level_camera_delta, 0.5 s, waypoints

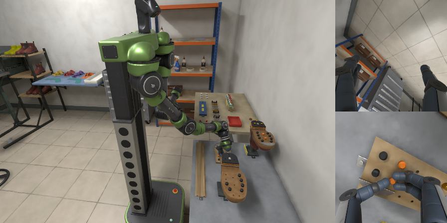R 376 929 980, 0 100 0, -39 0 92, 4, tips 0 -11 128, 12 10 130, -12 11 130. L 21 818 1534, 6 88 48, -79 33 -52, 126, tips 0 75 145, 12 -74 147, -12 -74 147. Base. Camera 1703, -2 48 88, 100 3 0

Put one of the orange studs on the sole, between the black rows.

R498490504500500500497t500502500i500498499m500499500 L500500500 B500500500
